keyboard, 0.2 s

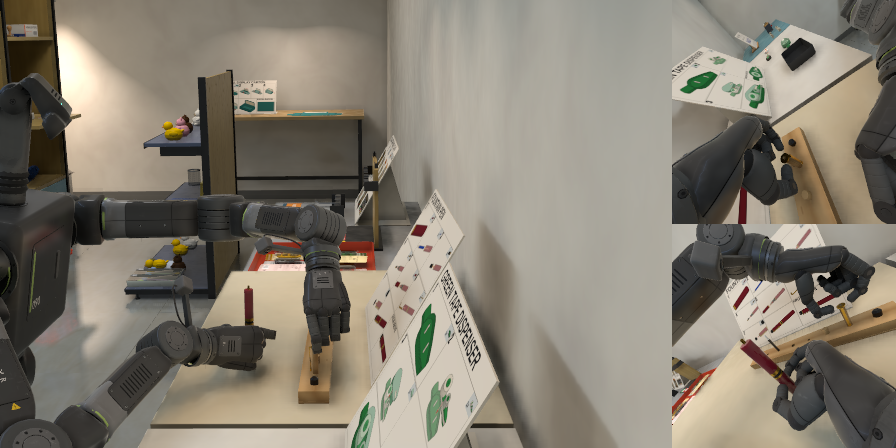R -162 532 1452, 8 29 95, 100 3 -9, 2, tips 18 34 106, 19 58 107, 7 45 63, -10 43 56, -22 41 51. L -39 520 1335, 1 100 -5, -6 5 100, 12, tips 17 -28 107, 17 -66 108, 6 -43 74, -10 -40 66, -21 -39 59. Base. Camera 582, 0 22 98, 100 1 0

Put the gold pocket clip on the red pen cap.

R> x2 L> x5 index -1 2 0
